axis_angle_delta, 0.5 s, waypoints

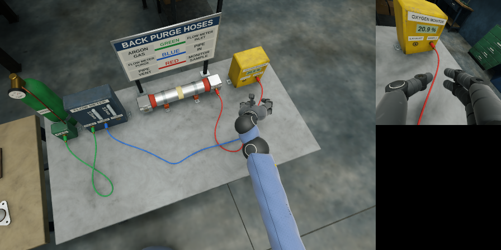R 604 -924 110, 39 -68 -62, -65 -68 34, 24, tips 0 -24 177, 15 22 178, -15 23 178. Base. Camera 326 -429 992, 35 -17 -92, -45 -89 -1

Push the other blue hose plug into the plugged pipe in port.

position: -5.7 6.6 -0.4; rotation: 0.25 0.08 -0.97 33.5; gripper: 2.4; index: 0.0 0.0 -0.1; middle: 0.0 0.1 0.0
base: 0.0 0.0 0.0
